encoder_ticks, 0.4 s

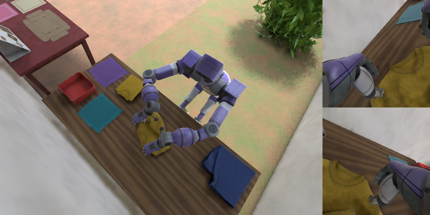R joints 116 34 -70 92 44 -98 77, 647 -167 49, 0 0 -100, 87 -49 0, 37, tips 15 21 124, 21 73 125, 4 73 125, -12 74 121. L joints 124 13 -77 53 73 -62 13, 734 18 50, 0 0 -100, -89 45 0, 37, tips 15 -21 124, 21 -73 125, 4 -73 125, -12 -73 122. Torso joints 254. Base. Camera 903 194 1196, -36 -26 -89, -68 73 6
3367,2437,1251,3099,2551,932,2930,37,15,21,124,21,73,125,4,73,125,-12,74,121,3458,2197,1166,2647,2877,1347,2197,37,15,-21,124,21,-73,125,4,-73,125,-12,-73,122,254,0,0,2048

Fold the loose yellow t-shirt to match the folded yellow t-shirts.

3334,2438,1242,3102,2525,958,2941,37,15,21,124,21,72,125,4,73,125,-12,73,121,3427,2200,1162,2656,2855,1375,2206,38,15,-21,124,21,-73,125,4,-73,125,-12,-73,122,254,0,0,2048
